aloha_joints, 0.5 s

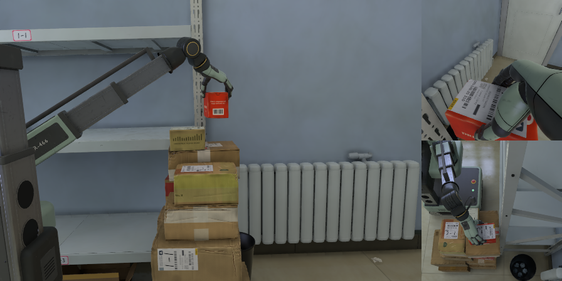R joints 71 121 163 163 16 -78 24, 375 -683 1039, 49 7 -87, 13 -99 0, 76, tips 15 2 124, 21 92 125, 4 93 125, -13 92 121. Torso joints 320. Camera -884 -644 1055, 99 -1 -16, -2 -100 -3
[1.245, 2.119, 0.163, 0.163, 0.284, -1.363, 0.425, 0.79, 0.015, 0.002, 0.124, 0.021, 0.092, 0.125, 0.004, 0.093, 0.125, -0.013, 0.092, 0.121, 0.320]

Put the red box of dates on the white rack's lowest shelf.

[1.257, 2.248, 0.127, 0.127, 0.430, -1.549, 0.294, 0.64, 0.016, 0.044, 0.119, 0.020, 0.067, 0.124, 0.004, 0.080, 0.124, -0.013, 0.086, 0.122, 0.320]
